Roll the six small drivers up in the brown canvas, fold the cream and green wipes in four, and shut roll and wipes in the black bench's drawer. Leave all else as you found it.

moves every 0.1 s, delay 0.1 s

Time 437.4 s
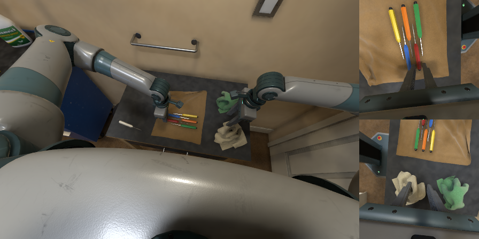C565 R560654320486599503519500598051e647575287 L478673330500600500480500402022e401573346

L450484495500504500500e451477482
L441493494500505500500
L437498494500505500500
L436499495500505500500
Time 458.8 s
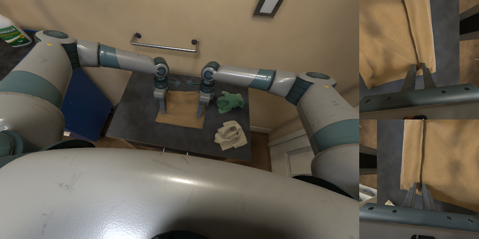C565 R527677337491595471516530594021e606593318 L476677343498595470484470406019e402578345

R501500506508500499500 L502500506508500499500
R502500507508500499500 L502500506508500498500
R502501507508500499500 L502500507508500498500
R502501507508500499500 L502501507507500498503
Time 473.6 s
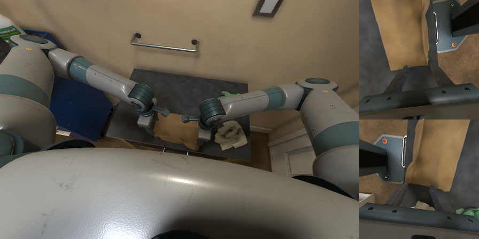C565 R527667306499600499519501598085e611594315 L467667319499600498481498402086e388576339

R516510555502500499507 L507511546501500500506
R513510546 L506511539
R509509535 L505508529
R505505520 L503504516
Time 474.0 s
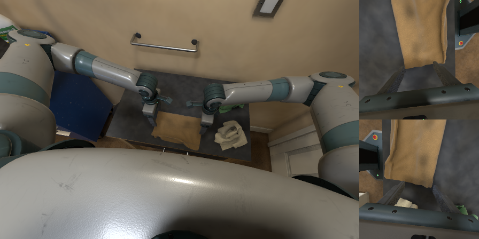C565 R531671322500600500519500598092e614589315 L469671333499600499481498402092e390575340

R502502509 L501501507
L500500502
hold
hold
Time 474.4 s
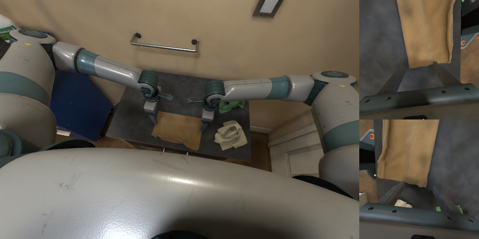C565 R532672325500600501519499598092e614589315 L469671335499600499481499402092e390575340

hold
R500508499 L501508499
R499517498 L501517499
R498524498 L501524498
R498524499 L501524499
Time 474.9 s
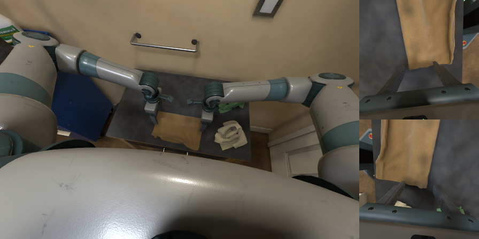C565 R531676325500600501519499598092e614591314 L469676335499600499481499402092e391577340

R498517499 L501517498e506509500
L501508499
hold
hold
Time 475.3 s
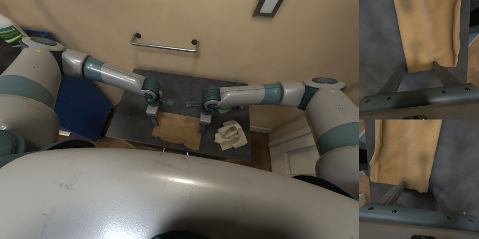C565 R531681325500600501519499598092e613594314 L470681335499600499481499402092e392580340

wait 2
R501500499 L500500499
L500501499
hold
L500501499
L500502499
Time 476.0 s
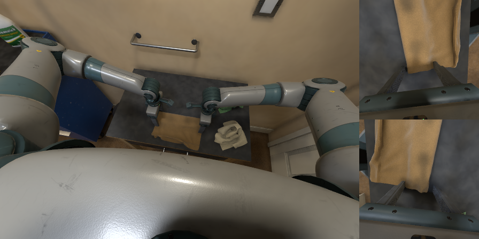C565 R531681325500600501519499598092e613594314 L470681335499600499481499402092e392580340

R500500499500500500495 L500501499500500500496
hold
hold
hold
R500500499500500500495 L500500499500500500495
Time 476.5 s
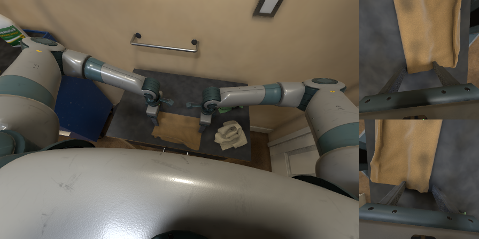C565 R531681325500600500519500598087e613594314 L470681335500600499481499402089e392580340

hold
R500499500 L500500500501500500496
hold
R500499500501500500495 L500500499500500500495
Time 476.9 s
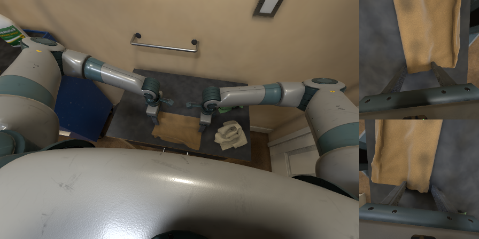C565 R531681325500600500519500598082e613594314 L470681335500600499481499402080e392580340

hold
R500500499500500500495 L501501500500500500497
hold
hold
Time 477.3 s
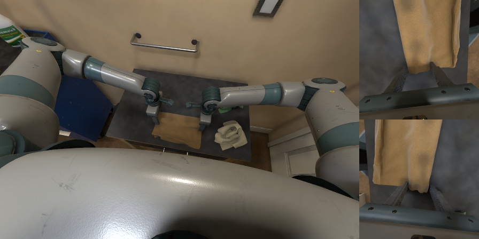C565 R531681325500600501519499598072e613594314 L470681335500600499481499402072e392580340

L500500500
R500500499500500500495 L500500500501500500495
hold
R501500499501500500497 L500500499501500500497
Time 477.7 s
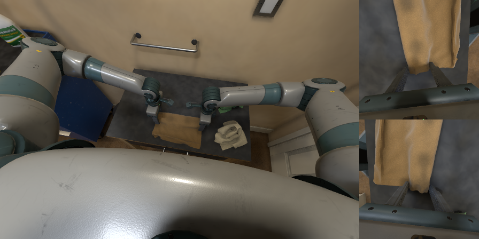C565 R531681325500600500519500598067e613594314 L470681335499600499481499402067e392580340

hold
hold
R500500500500500500500
L501501500
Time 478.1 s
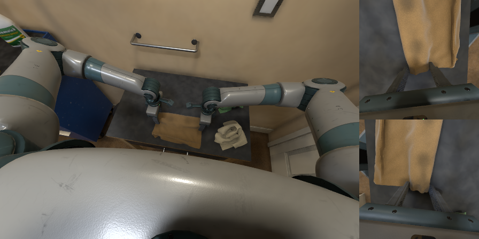C565 R531681325500600500519500598065e613594314 L470681335499600499481499402064e392580340

hold
hold
R501499500 L500500499
R501499500501500500495 L500500499500500500495
hold
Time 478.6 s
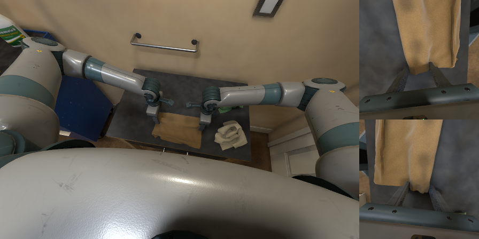C565 R531681325500600500519500598064e613594314 L470681335499600499481499402064e392580340

R500499499500500500497
R500500498 L501500500501500500497
hold
R500500499 L501501500
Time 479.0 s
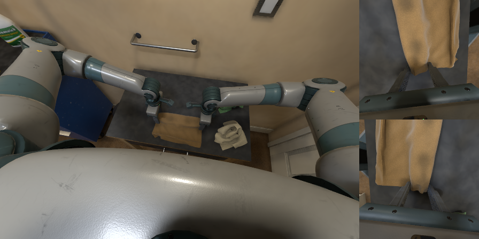C565 R531681325500600500519500598056e613594314 L470681335499600499481499402057e392580340

L500501500501500499497
hold
R500500499500500500495 L500500500501500500495
hold
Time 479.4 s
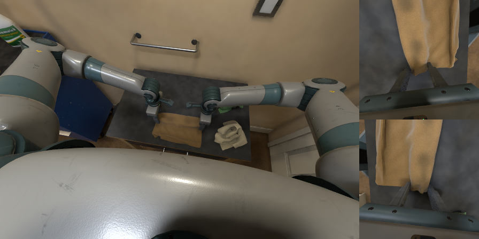C565 R531681325500600500519500598053e613594314 L469681335500600499481499402050e392580340

R500500499501500500496 L501500501501500500497
hold
R500500500501500500497 L501501501
R500500500500500500500
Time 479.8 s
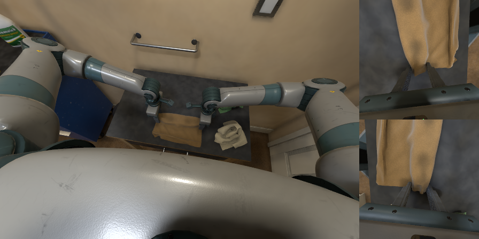C565 R531681325500600501519499598047e613594314 L470681335499600499481499402047e392580340

R500500500500500500497 L500500500500500500497
hold
R501499500
hold
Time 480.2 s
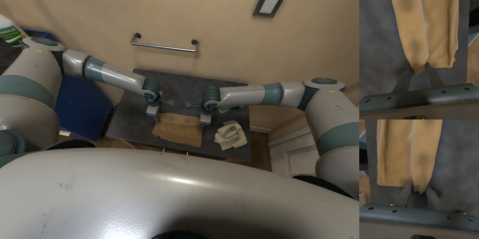C565 R531681325500600500518500598044e613594314 L470681335499600498481498402045e392580340

hold
R500500499
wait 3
L500501500
R500499499500500500497 L500500500501500500497
hold
L500500500501500500497
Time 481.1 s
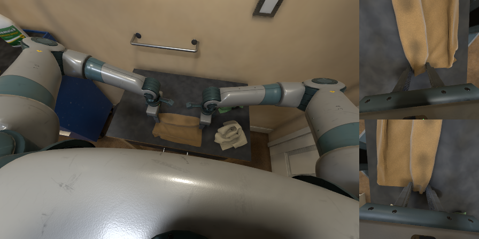C565 R531681325500600500518500598044e613594314 L470681335499600498481498402042e392580340

hold
R500500500
hold
hold
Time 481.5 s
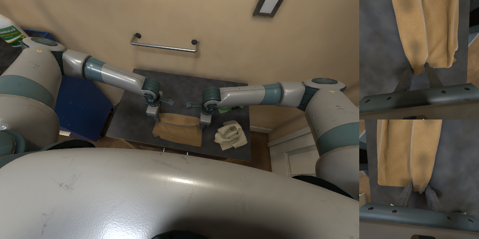C565 R531681325500600500518500598041e613594314 L470681335499600499481499402040e392580340

R500499499
R500499499500500500495 L501500500501500500496
hold
R500500500500500500497
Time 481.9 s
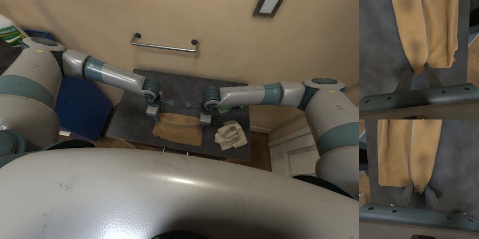C565 R531681325500600500518500598036e613594314 L470681335499600499481499402036e392580340

L500500500500500500497
hold
R501499499
R501499499501500500496 L500500500501499499495
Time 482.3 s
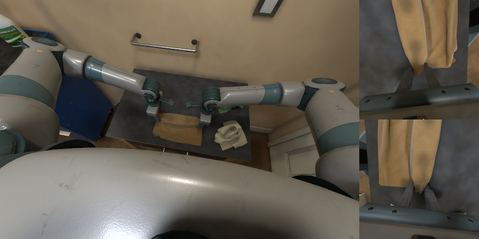C565 R531681325500600500518500598033e613594314 L470681335499600498481498402033e392580340

hold
R500500499500500500497
hold
R500500499500500500496 L500500500500500500495
